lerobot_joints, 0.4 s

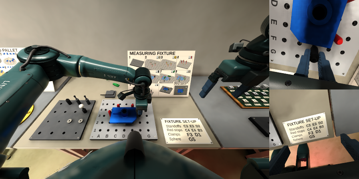R joints 113 75 -87 125 -71 106 -127, 332 -306 243, 0 0 -100, 0 -100 0, 110. L joints 96 10 -103 102 -87 77 1, 372 -28 75, 0 0 -100, 100 0 0, 18. Torso joints 396. Base. Head 0 44. Camera 112 0 478, 72 0 -69, 0 -100 0
{"right_j1.pos": 112.5, "right_j2.pos": 74.6, "right_j3.pos": -87.5, "right_j4.pos": 124.6, "right_j5.pos": -71.1, "right_j6.pos": 106.2, "right_j7.pos": -127.2, "right_grip.pos": 100, "left_j1.pos": 95.7, "left_j2.pos": 10.4, "left_j3.pos": -102.6, "left_j4.pos": 102.3, "left_j5.pos": -86.7, "left_j6.pos": 77.4, "left_j7.pos": 0.7, "left_grip.pos": 16, "t1.pos": 395.7, "forward.pos": 0.0, "left.pos": 0.0, "turn_left.pos": 0.0, "pan.pos": 0.0, "tilt.pos": 44.0}

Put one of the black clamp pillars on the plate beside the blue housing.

{"right_j1.pos": 112.5, "right_j2.pos": 74.6, "right_j3.pos": -87.5, "right_j4.pos": 124.6, "right_j5.pos": -71.1, "right_j6.pos": 106.2, "right_j7.pos": -127.2, "right_grip.pos": 100, "left_j1.pos": 94.5, "left_j2.pos": 10.3, "left_j3.pos": -103.6, "left_j4.pos": 102.1, "left_j5.pos": -88.2, "left_j6.pos": 76.4, "left_j7.pos": 0.7, "left_grip.pos": 0, "t1.pos": 395.8, "forward.pos": 0.0, "left.pos": 0.0, "turn_left.pos": 0.0, "pan.pos": 0.0, "tilt.pos": 43.9}
